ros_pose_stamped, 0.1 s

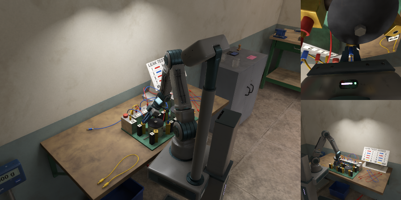R 411 -135 117, 41 42 -81, -73 69 -1, 13. Base. Camera -320 988 1094, 45 -73 -52, -85 -53 1
pose: {position: {x: 0.4110, y: -0.1350, z: 0.1167}, orientation: {x: -0.379, y: 0.872, z: 0.118, w: 0.286}}
gripper: {position: 0.0125}
base: {forward: 0.0000, left: 0.0000, turn_left: 0.000}

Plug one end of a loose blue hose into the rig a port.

pose: {position: {x: 0.4103, y: -0.1354, z: 0.1187}, orientation: {x: -0.379, y: 0.873, z: 0.118, w: 0.282}}
gripper: {position: 0.0000}
base: {forward: -0.0001, left: -0.0001, turn_left: 0.000}
